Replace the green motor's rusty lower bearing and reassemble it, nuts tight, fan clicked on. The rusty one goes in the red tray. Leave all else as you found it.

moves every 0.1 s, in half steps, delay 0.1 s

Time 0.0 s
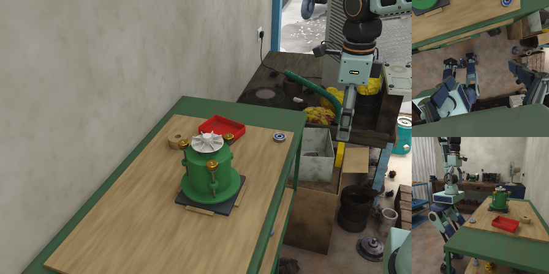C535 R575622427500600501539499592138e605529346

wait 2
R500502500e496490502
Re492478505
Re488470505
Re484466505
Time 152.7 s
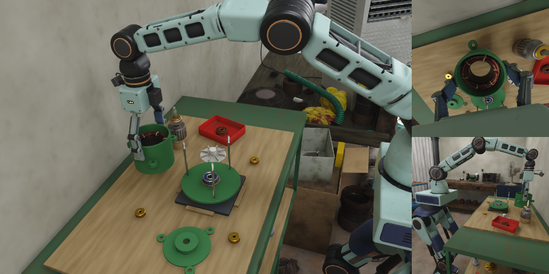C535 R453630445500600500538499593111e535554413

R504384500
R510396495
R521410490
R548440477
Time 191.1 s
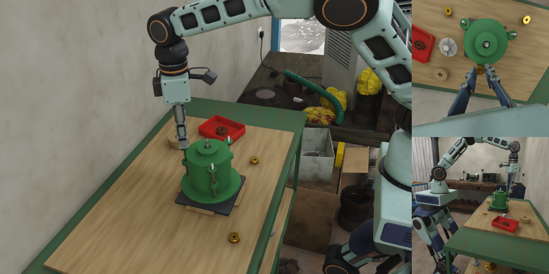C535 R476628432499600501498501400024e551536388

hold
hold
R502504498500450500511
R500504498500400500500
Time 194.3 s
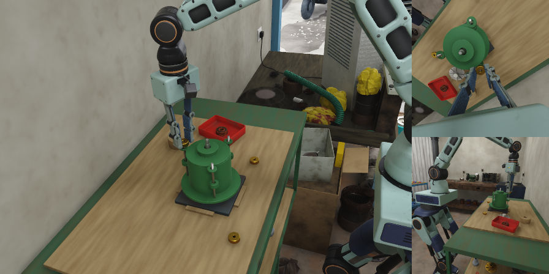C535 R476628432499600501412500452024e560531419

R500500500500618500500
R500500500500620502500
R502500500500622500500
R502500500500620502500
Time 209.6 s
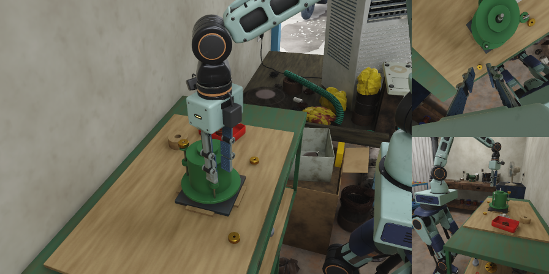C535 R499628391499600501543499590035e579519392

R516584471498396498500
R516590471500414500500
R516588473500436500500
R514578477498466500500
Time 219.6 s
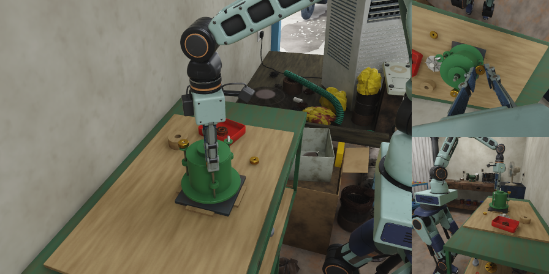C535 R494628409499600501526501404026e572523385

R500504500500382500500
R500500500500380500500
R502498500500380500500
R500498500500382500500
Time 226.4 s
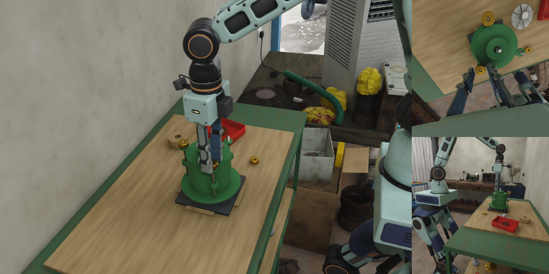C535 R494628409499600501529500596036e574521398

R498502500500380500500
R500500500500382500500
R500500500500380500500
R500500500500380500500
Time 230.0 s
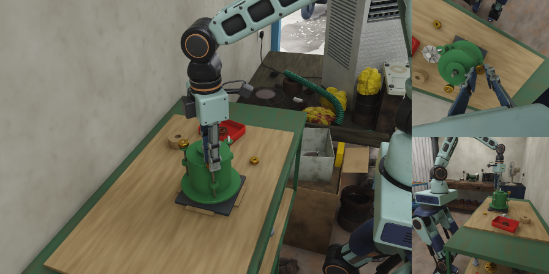C535 R494628409499600500516501401024e572523385

hold
R500502500500500500500
hold
R500502500500492500511
R500502500500450500500
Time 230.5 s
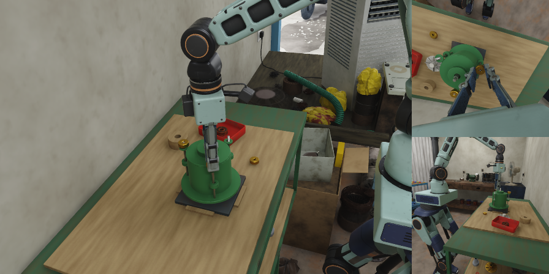C535 R494628409499600500514501401027e572523385

R500500500500404500500
R500498500500384500500
R500498500500380500500
R500500500500380500500
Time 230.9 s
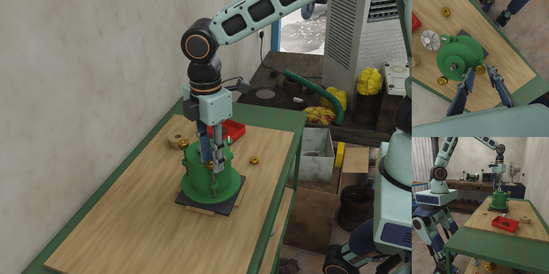C535 R494628409500600501581501441035e572522390

R500500500500382500500
R500500500500380500500
R500500500500380500500
R500500500500380500500
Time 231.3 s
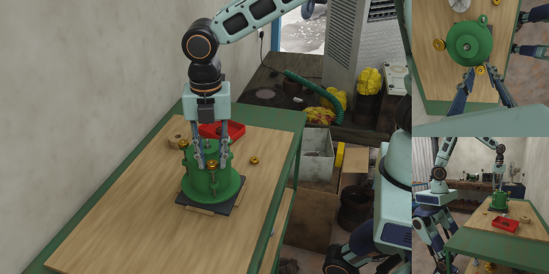C535 R494629409500600501596500527035e573522394

R500500500500382500500
R500500500500382500500
R500500502500382500500
R500498500500382498500e498500506
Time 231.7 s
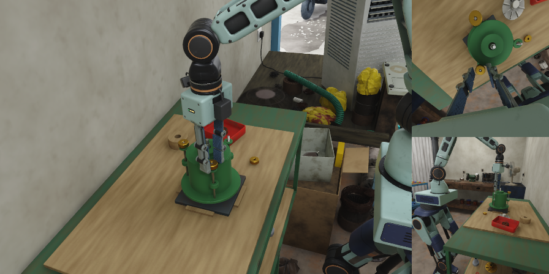C535 R494629409499600501550500587035e574521398

R500498500500380498500
R498500498500380500500
R500500502500382500500
R500500500500382500500
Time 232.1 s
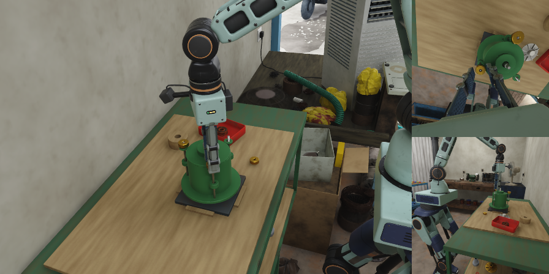C535 R494628409499600501453499588035e574521400

R500500500500380500500
R500500500500380500500
R500500500502382500500
R500502500502380498500
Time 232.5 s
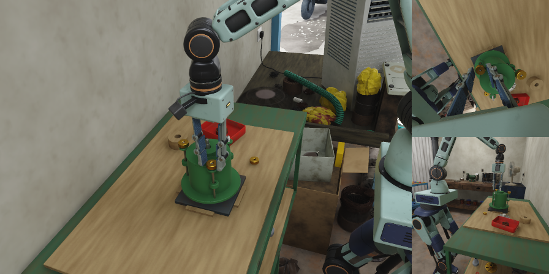C535 R493628409499600501402499518035e574521403

R500500500500380498500
R500500500500382498500
R500500500500398500478
R500500500500480500500
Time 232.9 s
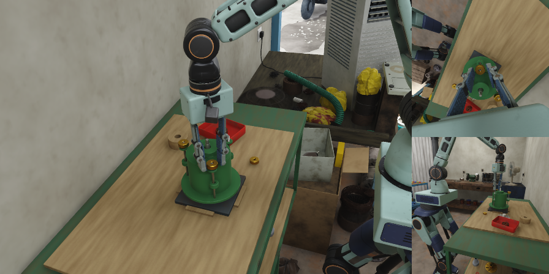C535 R494628409500600501422500438035e574521406

R500500500500570502500
R500500500500612502500
R500500500500618502500
R500500500498622500500
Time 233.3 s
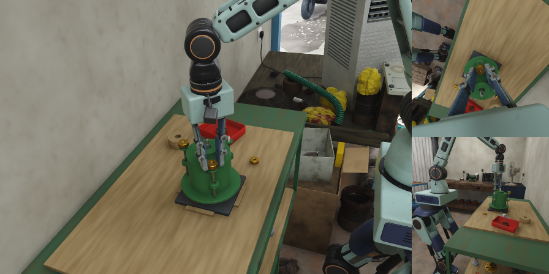C535 R494629409500600501401500489026e574521404

R500500500498622502500
R500500500500622502500e501500480
R500500500500620500500
R500500500500618500500
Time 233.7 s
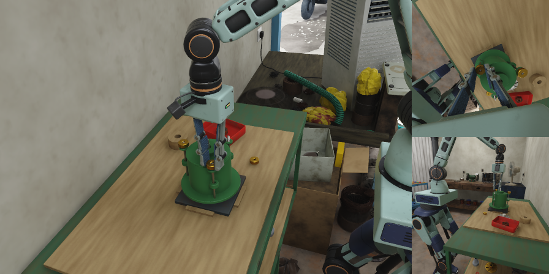C535 R494629409500600500430499572026e574521400

R500500500500618500500
R500500500500620500500
R500500500500620500500
R500500500500618500500
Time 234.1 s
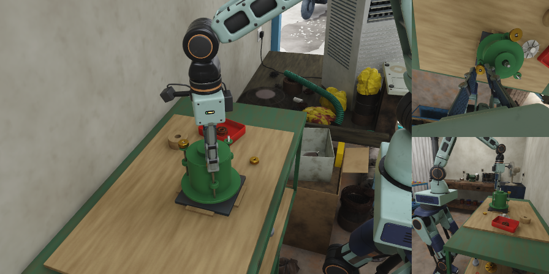C535 R494629409500600500513500599026e573521398

R500500500500618500500
R500500500500620500500
R500500500502620500500e498502476
R500502500502620500500
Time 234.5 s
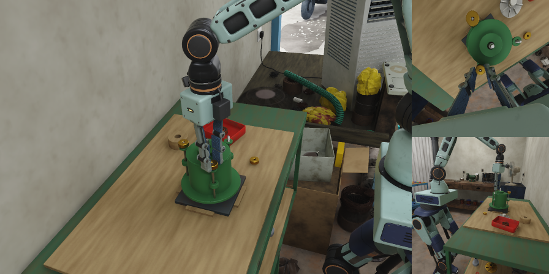C535 R494629409500600500591500542026e573522394

R500502500500618500500
R500502502500620500500
R500502500500618500500
R500502500500620500500
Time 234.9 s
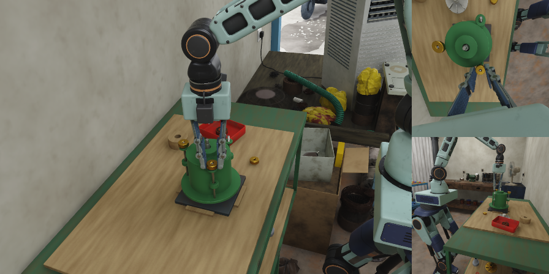C535 R494629409500600500590501456026e572522390

R500502500500620500500
R500502500500620500500
R500502500500612500500e494508470
R500502500500570500500
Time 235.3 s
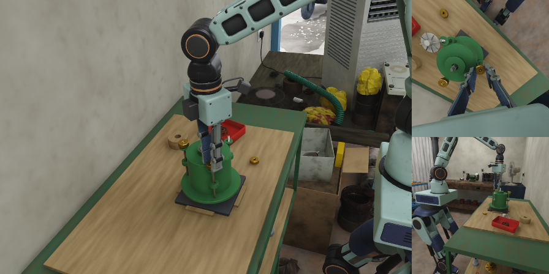C535 R494628409499600500523501403026e572523385

R500502500500524500500
hold
hold
R500502500500500500510
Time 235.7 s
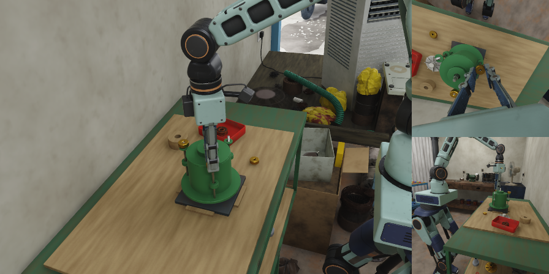C535 R494628409499600500512501401026e572524384

hold
hold
hold
R500496500500496500500
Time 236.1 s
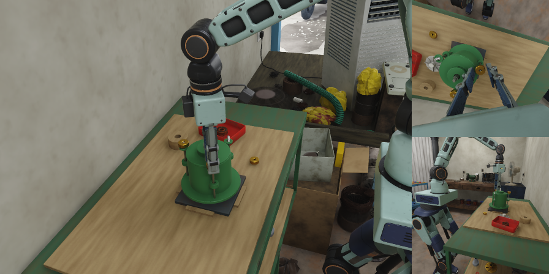C535 R494629409499600500513501401036e572524384

R500484500500480500500
R502468504500460500500
R507452512500436500500
R515442521500418500500
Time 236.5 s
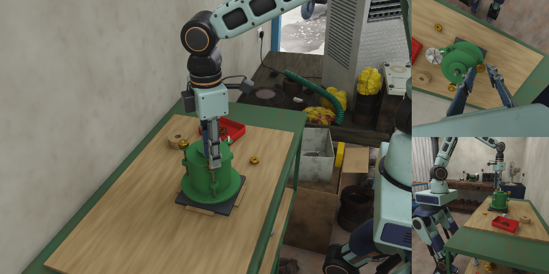C535 R494621411499600500547501412036e575522388

R531454546500408500500
R549478569500408500500
R556498580500408498500
R558508586500406498500
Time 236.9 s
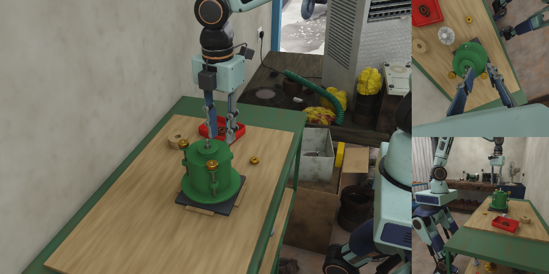C535 R504616423499600500590501455036e583518396

R558516582500408500500
R556520580500408500500
R551530573502406500500
R540546559502408500500
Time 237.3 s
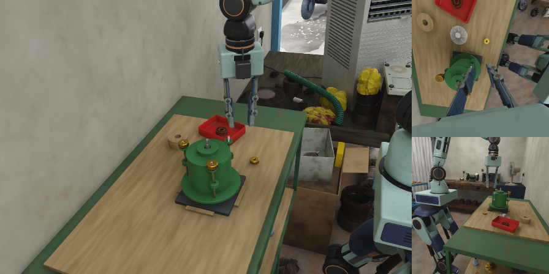C535 R517622442499600500595501532036e588516402

R529566544502406500500
R520582531502410500500
R518594527502428500500
R518596525500448500500
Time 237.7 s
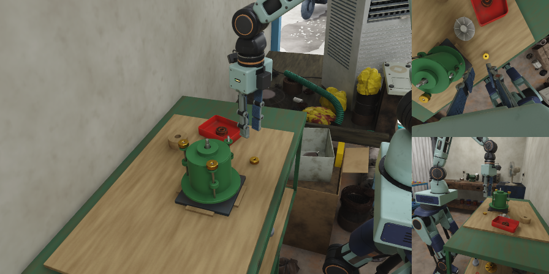C535 R522638448499600501565500576036e581519405

R513584521500472500500
R509572517
R507554510
R504534504
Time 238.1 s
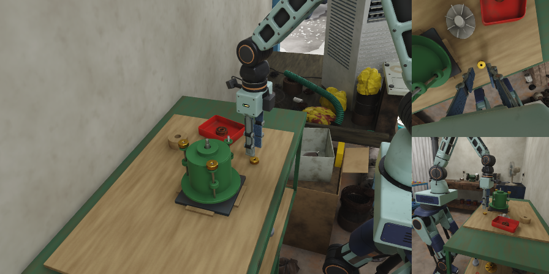C535 R524655452500600500555500584036e571523409

R502516500
hold
hold
hold
hold
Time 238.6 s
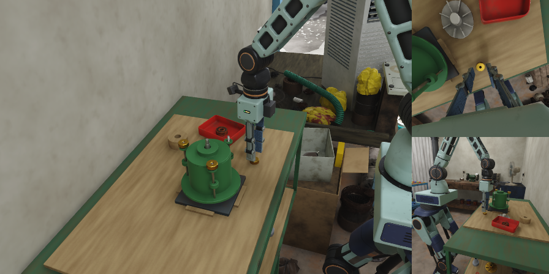C535 R525657452500600501555500584036e570523409

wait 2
R498502502500498500500
R498504502
R498512502
R500520500
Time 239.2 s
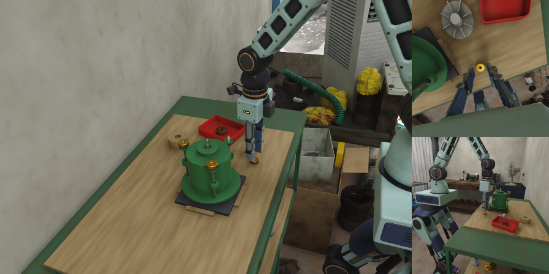C535 R524658453500600501554500584036e568524410

R500522500
R500522500
R500514500
R500508500
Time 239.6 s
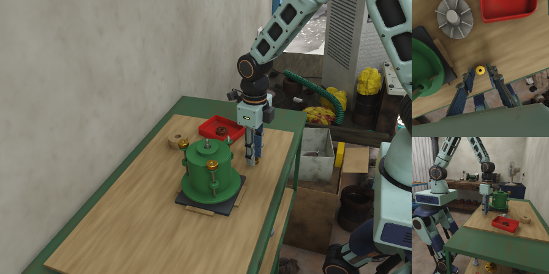C535 R524662453500600501554500584036e566526411

hold
hold
R500500500500500500477
hold
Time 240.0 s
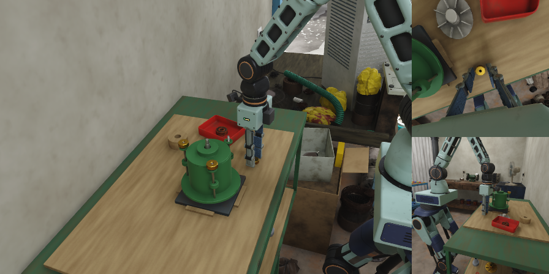C535 R524663453500600501554500584033e565526411

hold
hold
hold
hold
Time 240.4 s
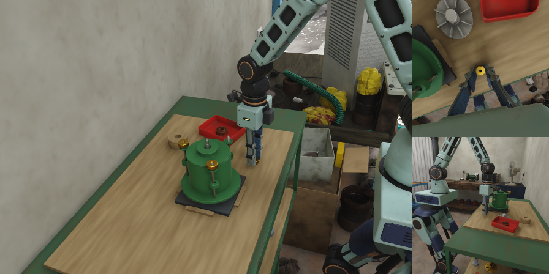C535 R524663453500600501554500584024e565526411

hold
hold
R500494500500480500500
R500486500500454500500e514492499
R498472498500426500500
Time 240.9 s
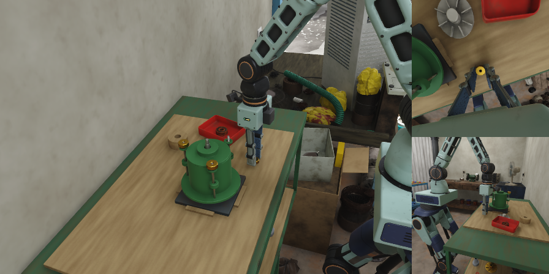C535 R524661453500600501540500592024e567525411

R496460496500406500500
R494450494500398500500
R489442491500396500500
R487438489502396500500
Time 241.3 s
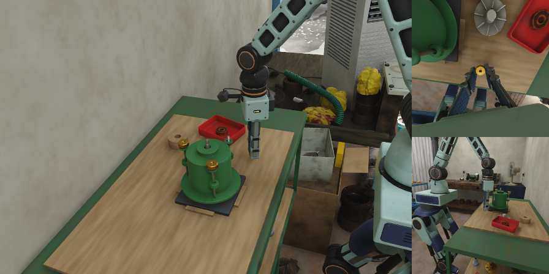C535 R523651451499600500467499594024e576521412

R487436489502396500500
R487438487500396498500
R485438487500396498500
R485440487500396498500
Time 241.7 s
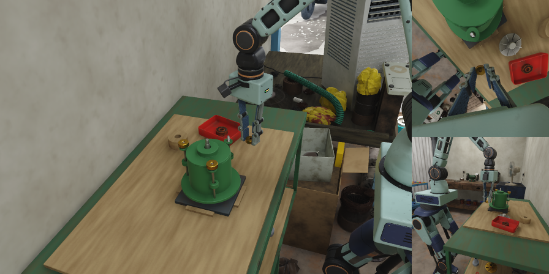C535 R519637448500600501410499543024e584518411

R487440487500398500500
R485440487500398500500
R479442481500396500500
R470456474500394498500
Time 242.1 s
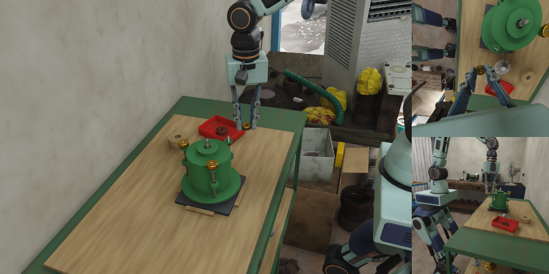C535 R516624445499600501405500467024e589517409

R464470466500398498500
R459486463498416498500
R461496465498442500500
R470508474500468500500
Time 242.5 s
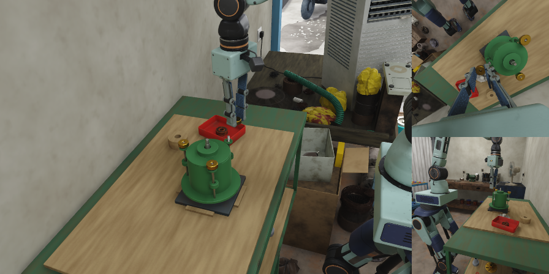C535 R508620438500600500442500418024e585518410

R481516483
R491518491
R498516496
R500508500500500502500
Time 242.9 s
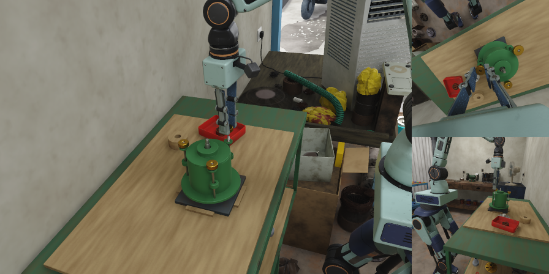C535 R505623435500600501446501416024e582519410

hold
hold
hold
hold
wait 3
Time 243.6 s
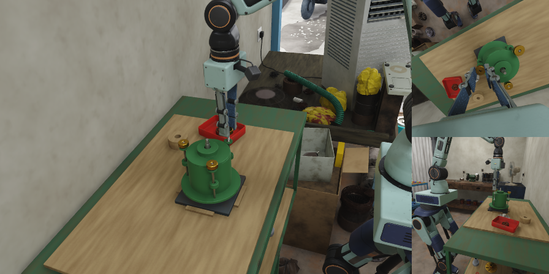C535 R505624435499600501446501416024e583518410

hold
R502502500
R502504502
R502510502
R500516500
R500518500
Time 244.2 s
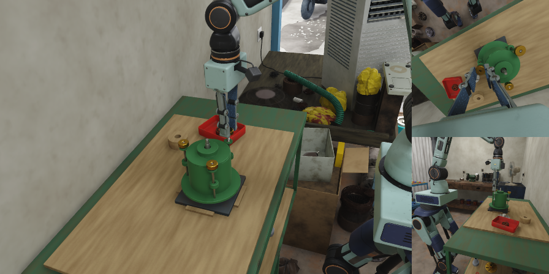C535 R505626435500600501446501416024e582519410

R500518500500508500500
R500512500500550500500
R500504500500594500500
R500502500500614502500
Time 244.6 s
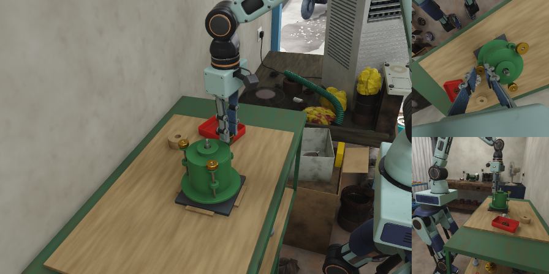C535 R505628435500600501427500432024e581519410

R500502500500620502500e495500484
R502502500500620502500
R502502500500620502500
R502502500498618502500
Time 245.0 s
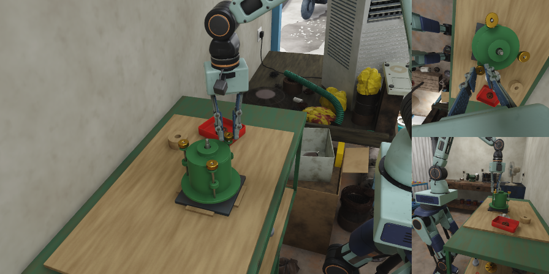C535 R505628435500600501401499515024e580519407

R502502500498620500500
R502502500500618500500
R502502500500618500500
R504502500500620500500
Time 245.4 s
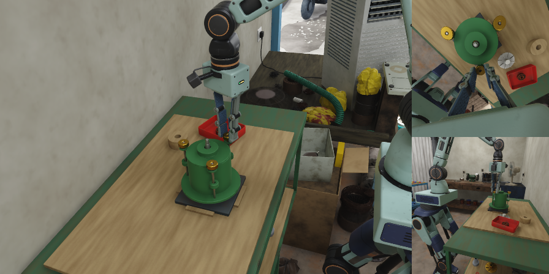C535 R505628436499600501460499592024e579519406

R504502500500620500500
R504502498500620500500
R504502498500618500500
R504502498500620500500e495502482
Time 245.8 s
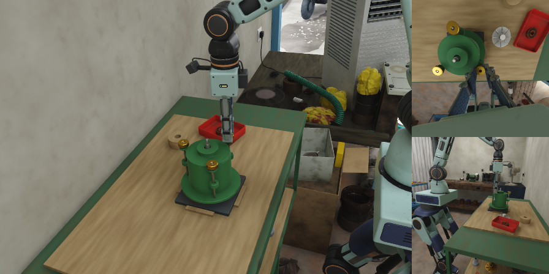C535 R505628436500600501536499593024e578519404

R504502498500620500500
R504502496500620500500
R504502496498618502500
R502502496498618502500
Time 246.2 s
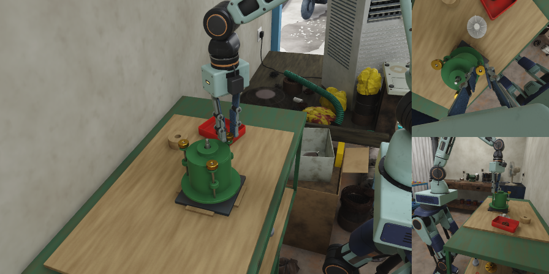C535 R505628436500600501598500519024e577520401

R502504496500620500500
R502504496498622500500
R502504496498620500500e490504479
R502504496500618500500
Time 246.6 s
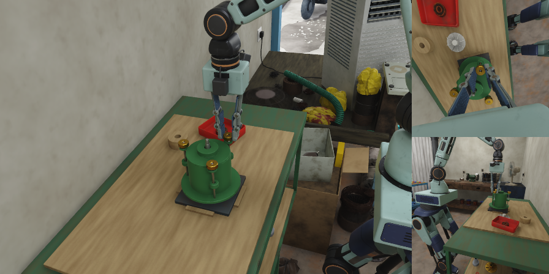C535 R505628436499600501582501443024e576520397

R500504496500620500500
R500504496498620500500
R500504496500610500500
R500504496500568500500
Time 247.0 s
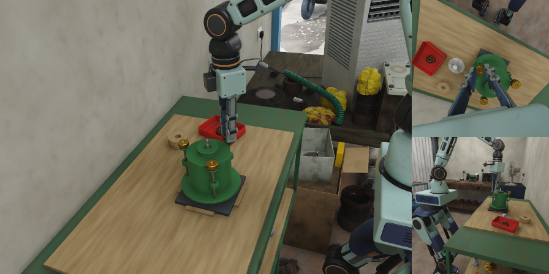C535 R505628436499600501507501400024e574521393

R500504496498524500500
hold
hold
R500504498500450500511
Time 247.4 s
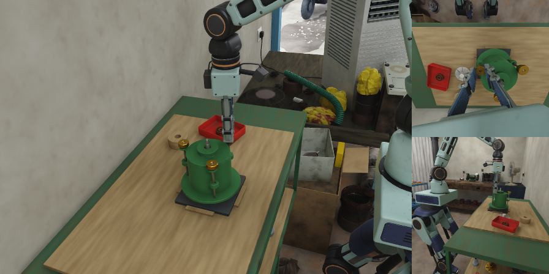C535 R505628436499600501487501401024e574522392

R500504500500400500500
R500502500498380500500
R500498500500378500500
R500498500500380500500
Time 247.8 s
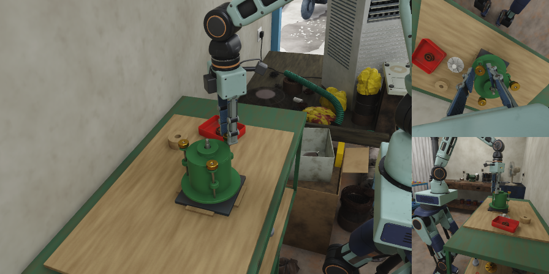C535 R505628436499600501564501423035e576520397

R500500500500382500500
R500500500500380500500
R500498500500380500500
R500498500500382500500
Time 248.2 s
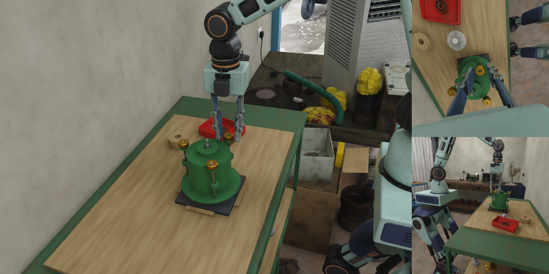C535 R505628436499600501600501501035e577520400

R500500500500380500500
R500500500500380498500
R500500500500380498500
R500500500500380500500
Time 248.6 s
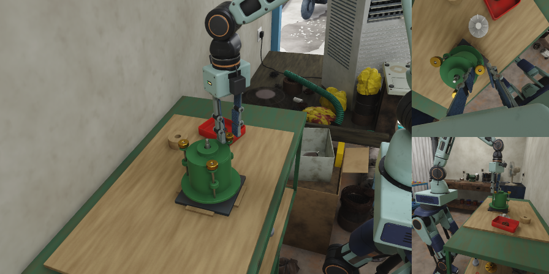C535 R505628436500600501561500579035e578519403

R500498500500380500500
R500498500500380500500
R500500500500380500500
R500500502500380500500
